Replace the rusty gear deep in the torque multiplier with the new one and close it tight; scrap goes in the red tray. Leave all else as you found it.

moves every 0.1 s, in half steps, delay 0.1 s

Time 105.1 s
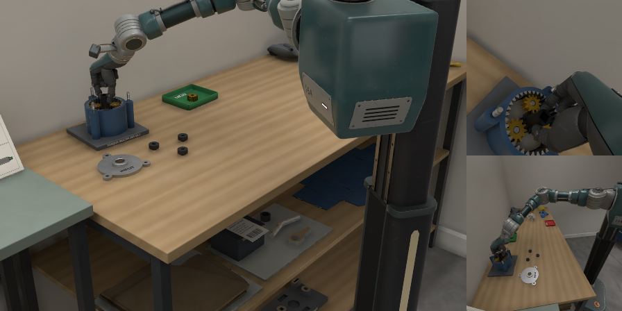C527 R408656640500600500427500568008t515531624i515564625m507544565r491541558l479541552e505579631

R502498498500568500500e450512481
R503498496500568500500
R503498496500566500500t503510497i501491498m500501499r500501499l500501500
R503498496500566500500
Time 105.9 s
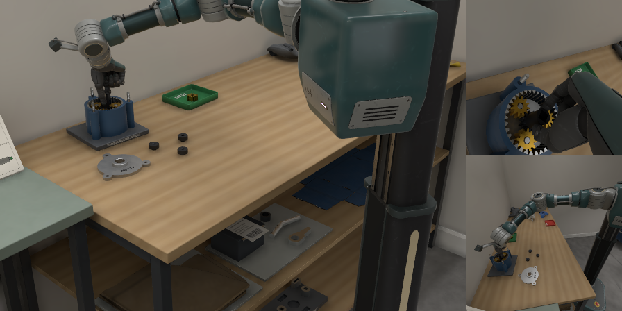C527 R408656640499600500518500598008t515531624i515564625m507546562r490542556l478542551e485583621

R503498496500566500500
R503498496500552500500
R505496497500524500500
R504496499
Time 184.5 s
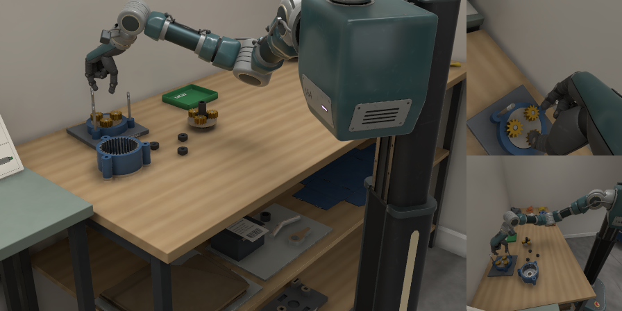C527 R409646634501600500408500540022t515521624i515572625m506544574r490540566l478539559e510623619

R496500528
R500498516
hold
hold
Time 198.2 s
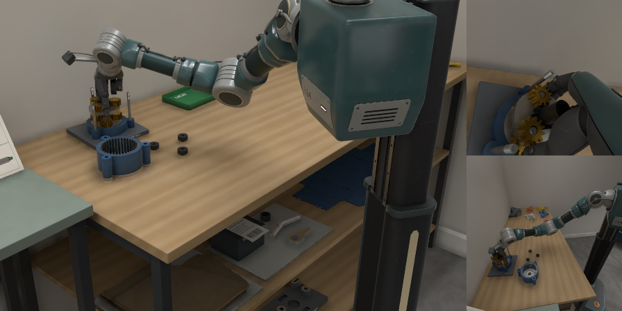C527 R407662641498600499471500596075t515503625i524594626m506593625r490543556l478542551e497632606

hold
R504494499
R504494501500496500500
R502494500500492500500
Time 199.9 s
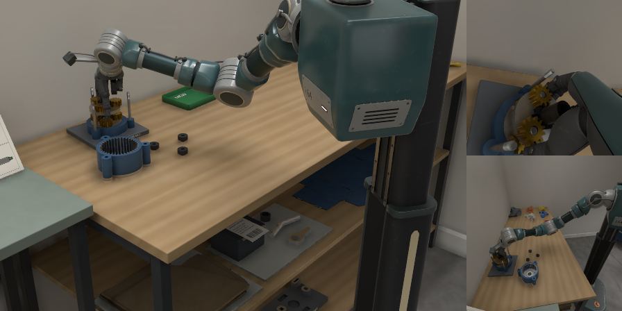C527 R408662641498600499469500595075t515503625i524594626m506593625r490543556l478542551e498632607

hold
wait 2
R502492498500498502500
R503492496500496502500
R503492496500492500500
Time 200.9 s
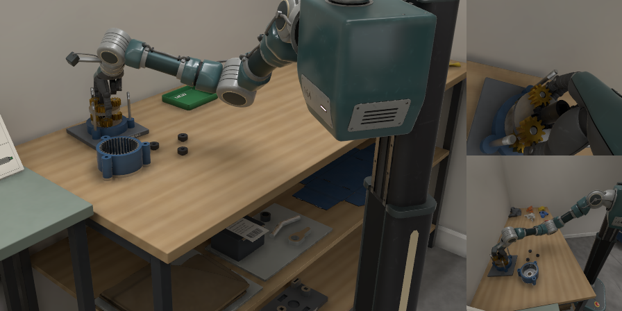C527 R408662641498600499460500592075t515503625i524594626m506593625r490543556l478542551e500632608

R504492503500508502500
R500492502502514500500
R498492498502516500500
R499492496500518500500
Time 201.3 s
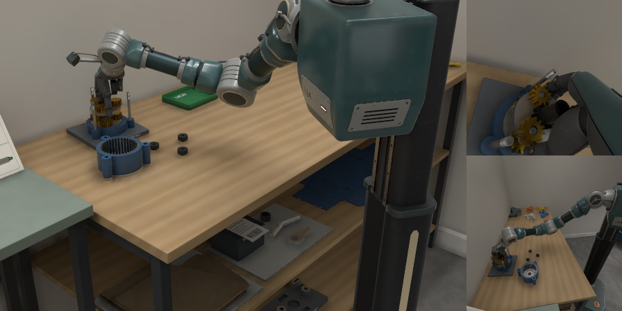C527 R408663642498600499464500593075t514503625i524594626m506593625r490543556l478542551e499632607

R501492494500518500500
R503492494502514500500t506555486i496468498m501471495
R507492495500510502500
R508492499
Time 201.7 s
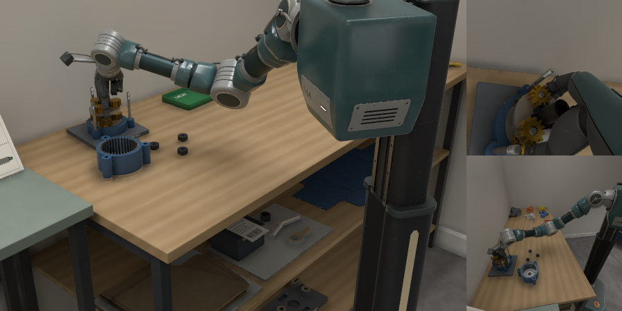C527 R407663641498600500475500597075t514503625i524594626m506593625r490543556l478542551e496632605

R506492501500498500500
R502492502502492500500
R500492502502488500500
R500492500500486500500
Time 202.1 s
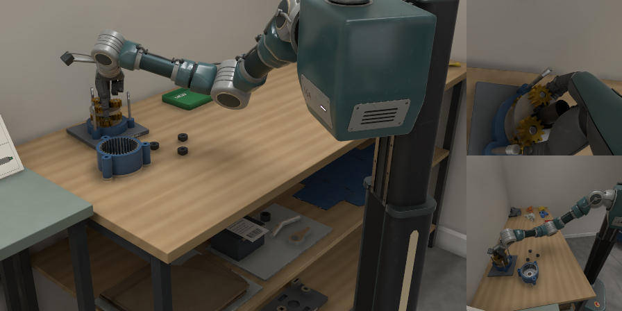C527 R408663641498600499475500597075t516503625i523594626m506593626r490543556l478542551e497632605

R500492498500490500500
hold
R503492496500498502500
hold
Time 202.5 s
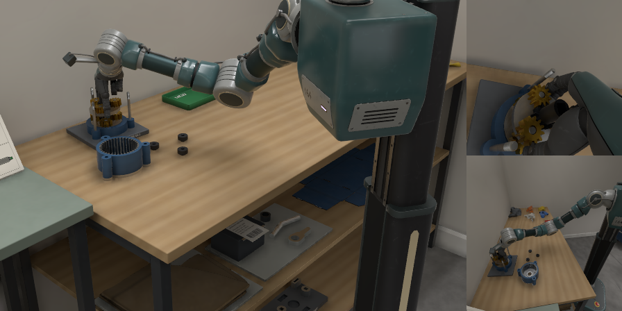C527 R407663642498600499468500595075t516503625i523594626m506593626r490543556l478542551e498632606

hold
hold
hold
R502492498
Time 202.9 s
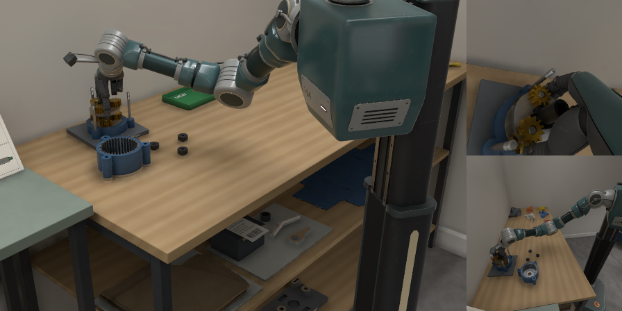C527 R408663641498600499468500595075t516503625i523594626m506593626r490543556l478542551e498632606

R502496498
R502498498t503555486
R502502498
R503502496
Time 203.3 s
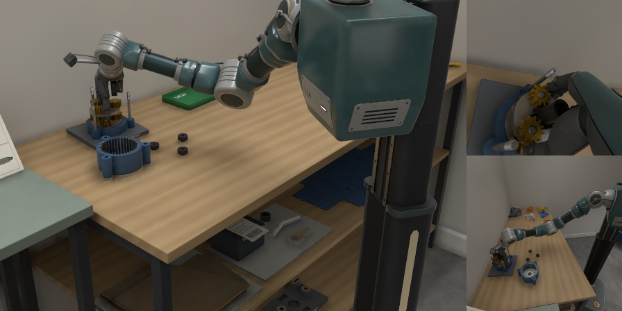C527 R408663641498600499468500595075t516503625i523594626m506593626r490543556l478542551e498633606

R505502497
R504500499
R504500499
R504498499
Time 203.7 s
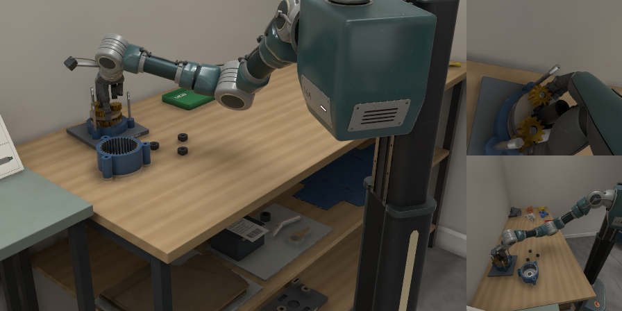C527 R408666641498600499468500595075t515503625i523594626m506593626r490543556l478542551e499633606

R502500498
R502502498
R504492499
hold
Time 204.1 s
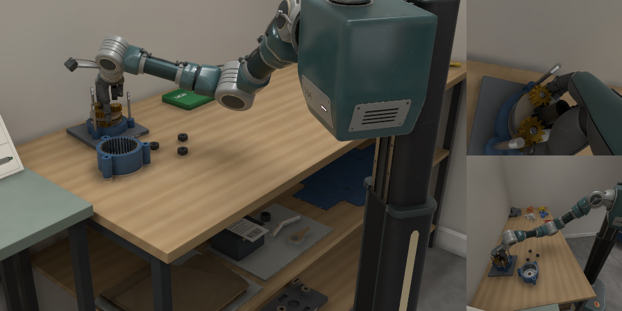C527 R408666641497600499468500595075t515503625i523594626m506593626r490543556l478542551e499634605

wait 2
R502492498
hold
R502492498500502500500
R502492498502506500500
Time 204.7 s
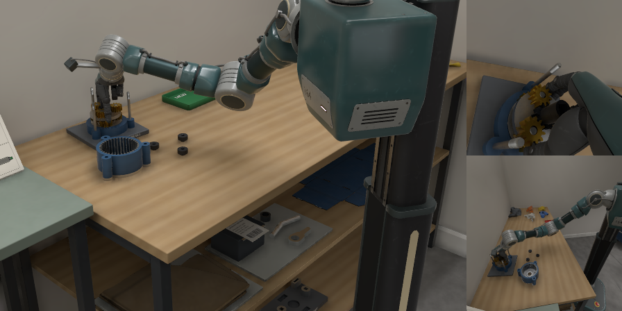C527 R408666641498600499468500595075t515503625i523594626m506593626r490543556l478542551e499634606

R502492498502508500500
R504492499500506500500
hold
R502492498
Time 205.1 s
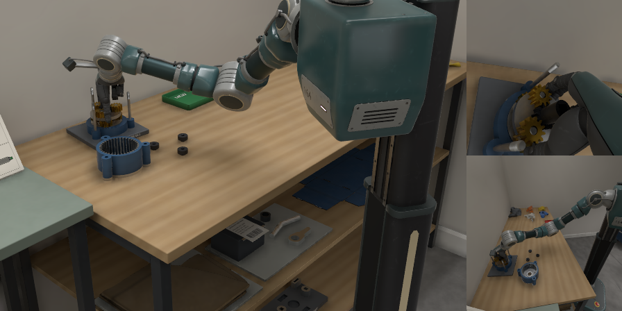C527 R408666641498600499472500596075t514503625i523594626m506593626r490543556l478542551e498633605

hold
R502498498t502535496i498481500m501482498
Rt500506500i500497500m500497500
Rt500499500i500501500m500501500
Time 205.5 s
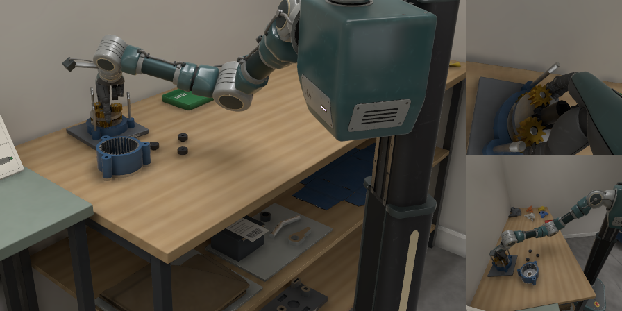C527 R408666641498600499472500596076t514502624i523594626m506593626r490543556l478542551e498633605

Rt500499500i500501500m500501500
Rt500499500i499502500m500502500
Rt501499500i500502500m500502500
Rt501493499i500507500m500507500r500499502l500499502
Rt501488499i500508499m501510500r500499504l500499503
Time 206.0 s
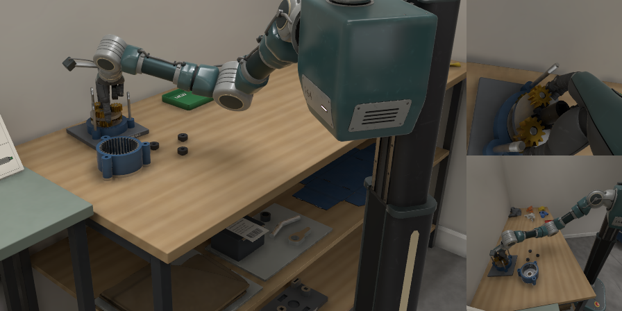C527 R408666641498600499472500596082t514500624i523597625m505596626r490543556l478542551e497633605

Rt500492500i500506499r501497505l501498506
Rm501503499r500499506l500499504
R502492498t500502501i500501500m500499500l500500502
R502476498i500499501m500497500r500501503l500500502
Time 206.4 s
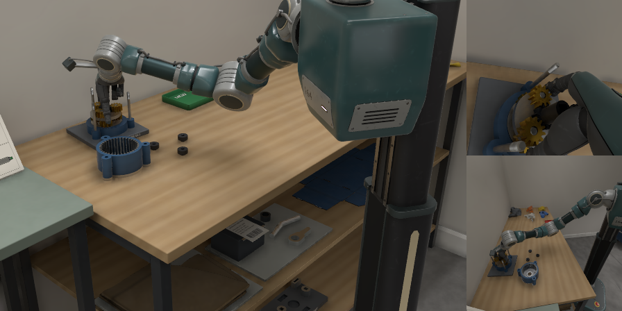C527 R408666641498600499472500596096t515489623i523605625m506606626r490540562l478540556e497633605

R502456498i500498501r500500502
R504438499i500498501r500500502
R504426499l501500502
R502428498
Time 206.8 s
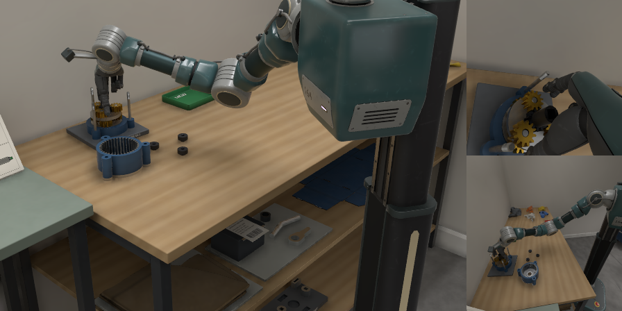C527 R408658641498600500472500596096t515491624i523603625m506603626r490540565l478540558e496631606

R502444498
R502472498l500499501
hold
hold
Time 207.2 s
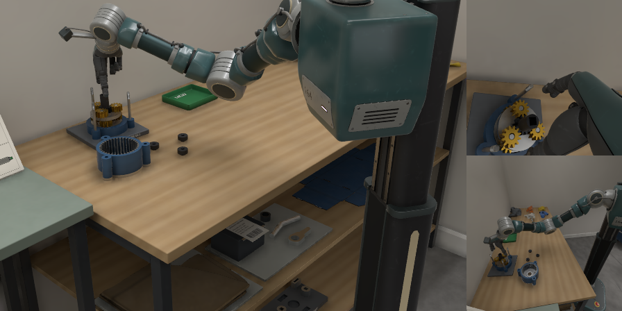C527 R408647641498600499472500596096t515491624i523601626m506603626r490541566l479539559e494628608

hold
hold
R505496497
hold
R504498499
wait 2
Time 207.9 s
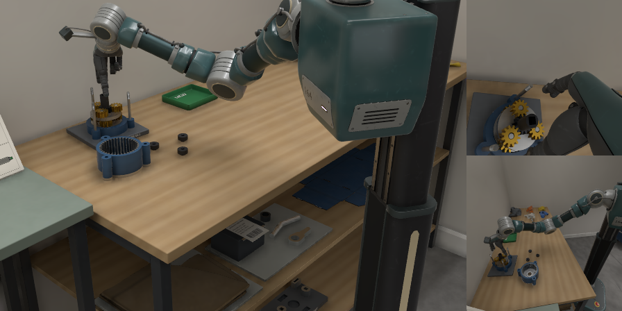C527 R408647641498600499472500596096t515491624i523601626m506603626r490541566l478539560e494628608

hold
Re509480521
Re518458545
R504496501e519446551
R504496501e518442547
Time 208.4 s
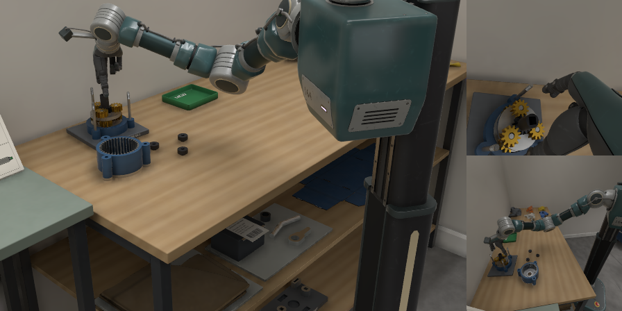C527 R408647641498600500472500596096t515491624i523601626m506603626r490540566l478539560e496624613

Re514438542
Re511434538
Re508434531
R504496501500500502500e504436527
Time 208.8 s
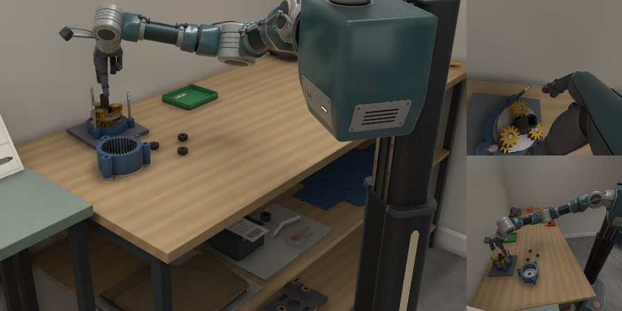C527 R408647641498600500472500596096t515491624i523601626m506603626r490541566l478539560e499610622

Re501436522
Re498444516
Re497456510
R502496498e495464505
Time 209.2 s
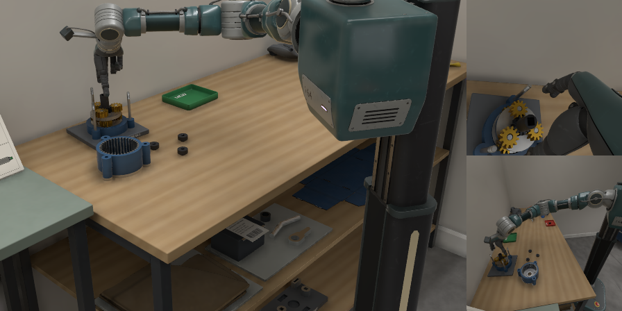C527 R408647641498600500472500596096t515491624i523601626m506603626r490540566l478539560e500596627

Re494468503
Re495470503
Re494480501
Re496482501
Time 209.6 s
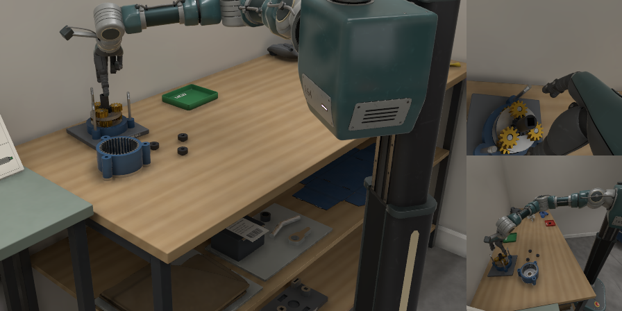C527 R408647641498600499472500596096t515491624i523601626m506603626r490541566l478539560e500589628

R504498499500502500500
Re496490499
R504500499e494482501
hold
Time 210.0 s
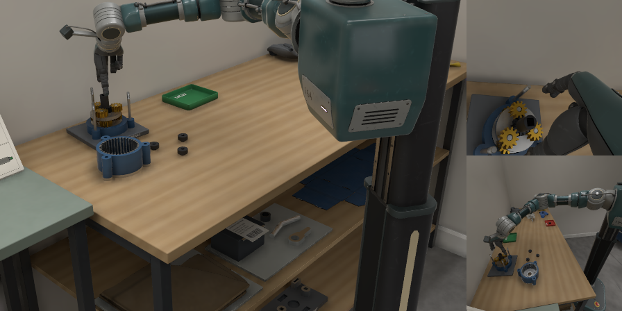C527 R408647641498600499473500596096t515491624i523601626m506603626r490541566l478539560e499585629

hold
hold
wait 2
R502496498
R502494498
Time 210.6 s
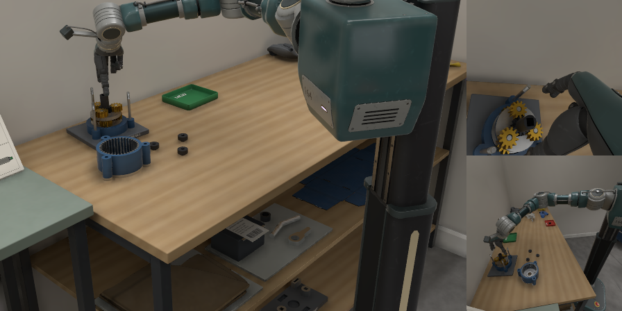C527 R408647641498600499473500596096t515491624i523601626m506603626r490541566l478539560e499583629

R502494498
hold
hold
R501518496502496498500
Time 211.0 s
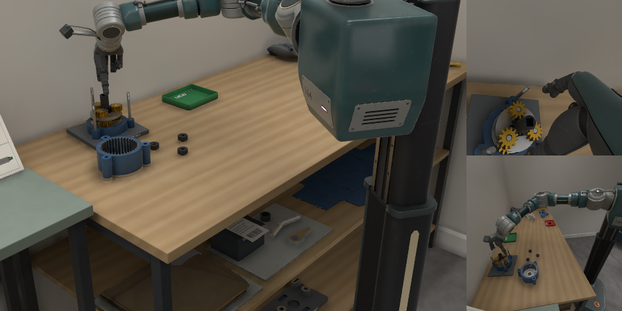C527 R408646641498600499473500596096t515491624i523601626m506603626r490541566l478539560e499583629

R499540496503494496500
R499552496
R502554498
R504554499
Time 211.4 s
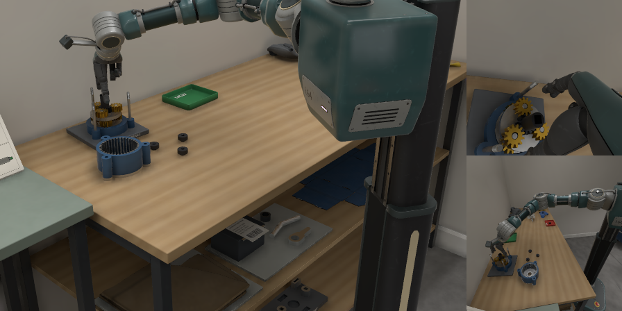C527 R407653641500600500470500595096t515491624i523601626m506603626r490541566l478539560e497586628

R504550499500500500500
R502540498
R502526498
R502510498
